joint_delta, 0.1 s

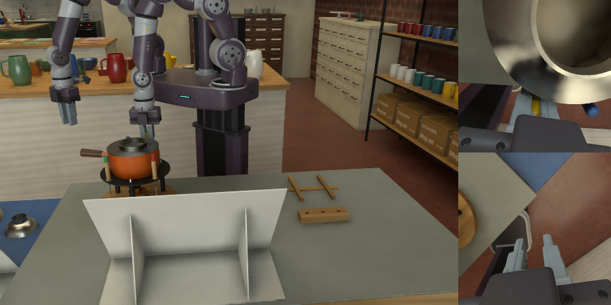R joints 13 15 36 103 0 26 -19, 388 -268 238, -1 0 -100, 10 -99 0, 25. L joints -38 17 43 109 0 11 72, 285 14 183, -1 1 -100, 56 -83 -1, 13. Torso joints 824. Base. Camera 1108 936 645, -75 -54 -38, -58 82 -1

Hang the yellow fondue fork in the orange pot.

L503520513488510475488512 B500500500
